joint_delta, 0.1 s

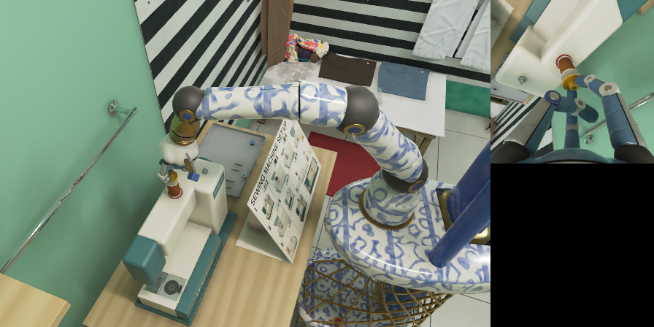R joints -28 33 -28 68 15 65 -3, 657 100 363, 31 0 -95, 95 8 31, 23, tips 0 28 102, 14 7 148, -14 7 148. Torso joints 583. Base. Camera 391 650 1102, 9 -63 -77, -99 -13 -1

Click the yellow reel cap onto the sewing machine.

R499501501508500491499497t500499501i497499499m503500499
